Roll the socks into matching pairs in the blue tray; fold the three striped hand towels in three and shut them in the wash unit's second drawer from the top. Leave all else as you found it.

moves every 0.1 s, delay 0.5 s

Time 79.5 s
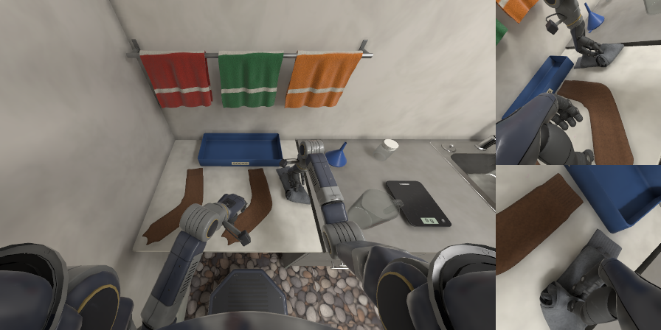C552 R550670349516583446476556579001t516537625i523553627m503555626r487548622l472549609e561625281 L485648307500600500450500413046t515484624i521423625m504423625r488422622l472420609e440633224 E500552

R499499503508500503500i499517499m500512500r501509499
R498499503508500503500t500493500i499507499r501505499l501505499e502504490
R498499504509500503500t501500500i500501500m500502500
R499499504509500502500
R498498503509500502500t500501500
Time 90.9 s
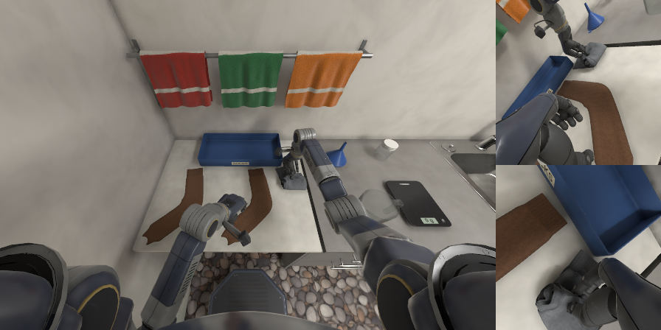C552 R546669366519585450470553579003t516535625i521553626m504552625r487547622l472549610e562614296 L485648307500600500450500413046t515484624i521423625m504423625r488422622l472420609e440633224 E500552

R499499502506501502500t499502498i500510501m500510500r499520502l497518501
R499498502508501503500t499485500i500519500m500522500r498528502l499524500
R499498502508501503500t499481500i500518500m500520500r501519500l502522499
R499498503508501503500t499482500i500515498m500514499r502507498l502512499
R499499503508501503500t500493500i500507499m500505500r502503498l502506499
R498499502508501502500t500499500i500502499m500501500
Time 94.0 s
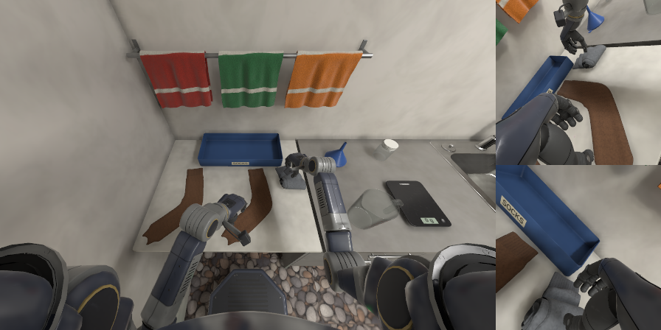C552 R546661367498599511478489597042t515518625i521575625m504576625r488575622l473578609e559633262 L485648307500600500450500413046t515484624i521423625m504423625r488422622l472420609e440633224 E500552

R502500488503502501500
R501500494
hold
hold
hold
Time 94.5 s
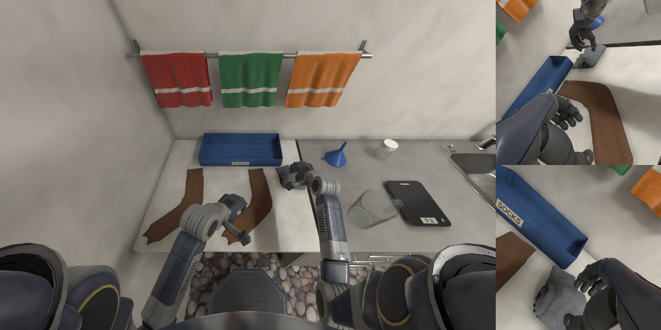C552 R548660357497597525488475596042t515518625i521575625m504576625r488575622l473578609e550636245 L485648307500600500450500413046t515484624i521423625m504423625r488422622l472420609e440633224 E500552

R500499498
hold
R499501498501501500500
R498505498
R496509497502502500500
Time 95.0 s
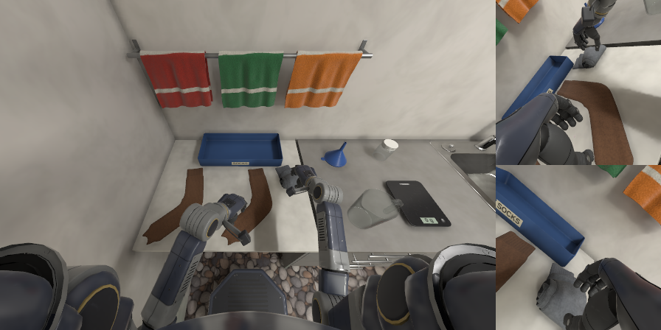C552 R548661354497596527490473596042t515518625i521575625m504576625r488575622l473578609e547636241 L485648308500600500450500413046t515484624i521423625m504423625r488422622l472420609e440633224 E500552

R496512497502503500500
R497514498502503500500
R498516499502502500500
R499515499
R500513499
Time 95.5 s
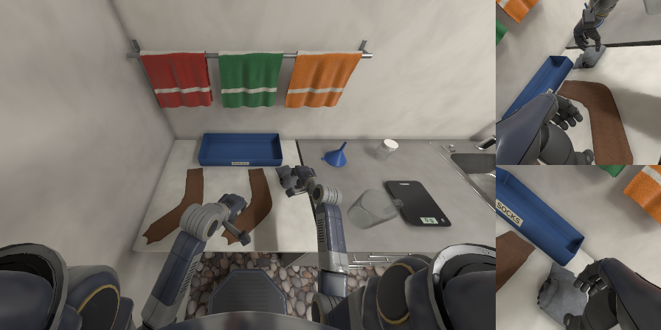C552 R548662354497596528491472596042t515518625i521575625m504576625r488575622l473578609e546636239 L485648307500600500450500413046t515484624i521423625m504423625r488422622l472420609e440633224 E500552

R500510499
R500507499
R500504499
R500502499
hold
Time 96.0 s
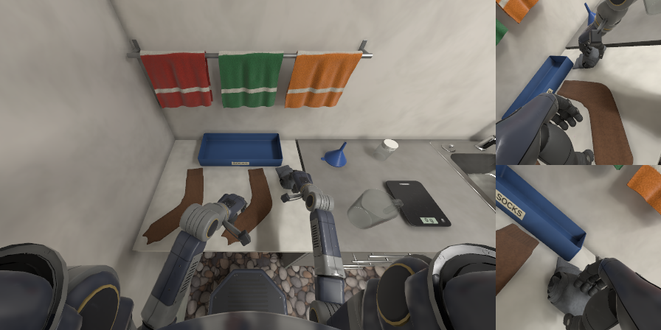C552 R547669353498595531494469595042t515518625i521575625m504576625r488575622l473578609e544635236 L485648307500600500450500413046t515484624i521423625m504423625r488422622l472420609e440633224 E500552

hold
R500501500501501500500t500505500i500497500m500496500r500496500l500495500
R500501501503501500500t500506500i500496500m500495500r500495500l500494500
R500501501504500500500t500506500i500496500m500495500r500495500l500494500
R500501501504500500500t500505500i500496500m500495500r500495500l500495500
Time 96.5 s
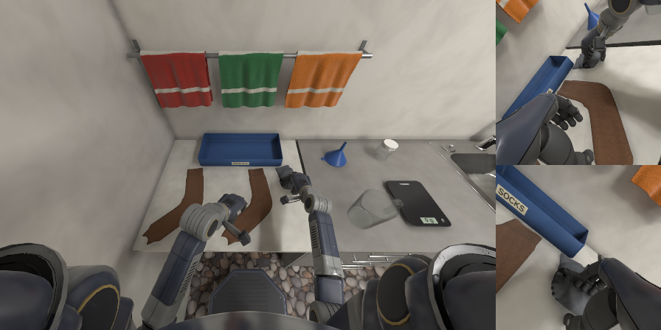C552 R547673354498595531494469595042t515518625i521575625m504576625r488575622l473578609e544635236 L485648308500600500450500413046t515484624i521423625m504423625r488422622l472420609e441633224 E500552

R500501501504500500500t500505500i500496500m500495500r500495500l500495500
R500500502503500500500t500505500i500496500m500495500r500495500l500495500
R500500502503500501500t500505500i500496500m500495500r500495500l500495500
R500501502504500501500t500505500i500496500m500495500r500495500l500495500
R499501501504500500500t500506499i500496500m500495500r500495500l500496500
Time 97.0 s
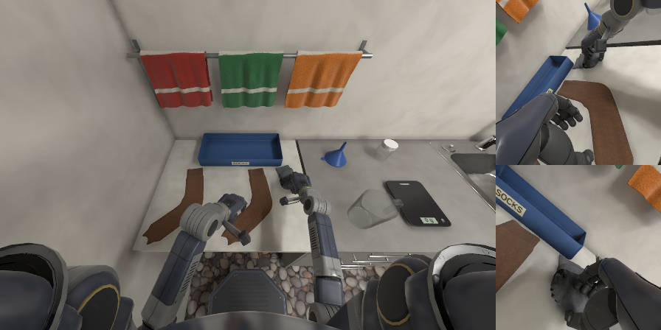C552 R547673355498593536495464593032t515524625i521571625m504571625r488570622l473572609e544635235 L485648308500600500450500413046t515484624i521423625m504423625r488422622l472420609e441633224 E500552

R499501501504500500500t500506499i500496500m500495500r500494500l500495500
R500501501504499500500t500506500i500495500m500495500r500494500l500496500
R500501501503499500500t500505500i500495500m500494500r500494500l500496500
Rt500506500i500494500m500494500r500494499l500495500
R500502500t500504499i500494500m500493499r500494499
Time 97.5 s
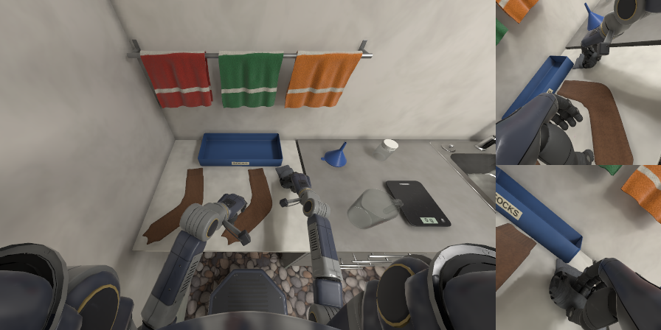C552 R547673356498591542495458590020t515530625i521566625m504565625r488562622l472564609e543635234 L485648308500600500450500413046t515484624i521423625m504423625r488422622l472420609e440633224 E500552

Rt500503499i500493499m500492499r500494499l500495500
Ri500491499m500497499r500494500l500495500
Ri500491499r500494500l500495500
Rt501507498i499496498m500496498r500498499l501498500
Rt502519495i499491496m500492497
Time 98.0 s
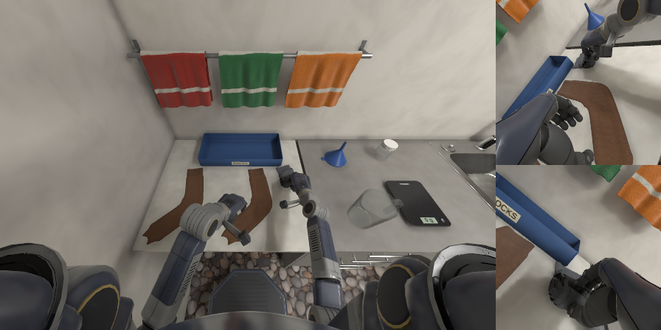C552 R547672357498588547495453588013t515533626i521561626m504560627r488554622l472557609e543635234 L485648308500600500450500413046t515484624i521423625m504423625r488422622l472420609e441633225 E500552

Rt503530489i499486493m500490496
Rt504536484i499481492m501488495
hold
Rt504532485r501497499
Rr501494497
